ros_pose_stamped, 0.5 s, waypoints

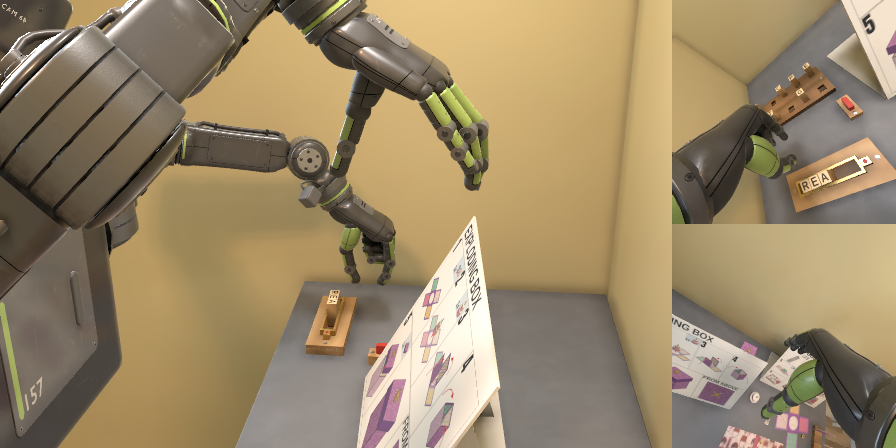R 417 81 1259, 0 0 -100, 100 0 0, 96, tips 15 -12 123, 21 106 124, 4 106 125, -13 107 122, -28 104 102. L 301 629 884, -4 1 -100, -100 -7 4, 14, tips 15 -26 124, 15 -68 126, 6 -43 74, -10 -40 66, -21 -39 59. Base. Camera 494 -648 1504, -17 91 -38, 98 18 -2
right_pose: {position: {x: 0.4174, y: 0.0806, z: 1.2593}, orientation: {x: 0.707, y: 0.707, z: 0.000, w: 0.001}}
right_gripper: {position: 0.0960}
right_thumb: {thumb_x: 0.0149, thumb_y: -0.0120, thumb_z: 0.1231}
right_index: {index_x: 0.0211, index_y: 0.1056, index_z: 0.1242}
right_middle: {middle_x: 0.0039, middle_y: 0.1063, middle_z: 0.1253}
right_ring: {ring_x: -0.0125, ring_y: 0.1067, ring_z: 0.1216}
right_little: {little_x: -0.0281, little_y: 0.1043, little_z: 0.1022}
left_pose: {position: {x: 0.3010, y: 0.6286, z: 0.8845}, orientation: {x: 0.732, y: -0.681, z: -0.018, w: 0.009}}
left_gripper: {position: 0.0145}
left_thumb: {thumb_x: 0.0152, thumb_y: -0.0261, thumb_z: 0.1241}
left_index: {index_x: 0.0154, index_y: -0.0680, index_z: 0.1257}
left_middle: {middle_x: 0.0061, middle_y: -0.0433, middle_z: 0.0740}
left_ring: {ring_x: -0.0098, ring_y: -0.0403, ring_z: 0.0659}
left_little: {little_x: -0.0211, little_y: -0.0390, little_z: 0.0592}
base: {forward: 0.0000, left: 0.0000, turn_left: 0.000}

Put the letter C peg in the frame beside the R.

right_pose: {position: {x: 0.4191, y: 0.0811, z: 1.2587}, orientation: {x: 0.707, y: 0.707, z: 0.000, w: 0.000}}
left_pose: {position: {x: 0.4464, y: 0.6216, z: 0.8813}, orientation: {x: 0.721, y: -0.693, z: -0.010, w: 0.001}}
left_gripper: {position: 0.0146}
left_thumb: {thumb_x: 0.0153, thumb_y: -0.0262, thumb_z: 0.1241}
left_index: {index_x: 0.0148, index_y: -0.0680, index_z: 0.1257}
left_middle: {middle_x: 0.0058, middle_y: -0.0435, middle_z: 0.0738}
left_ring: {ring_x: -0.0099, ring_y: -0.0405, ring_z: 0.0662}
left_little: {little_x: -0.0210, little_y: -0.0397, little_z: 0.0584}
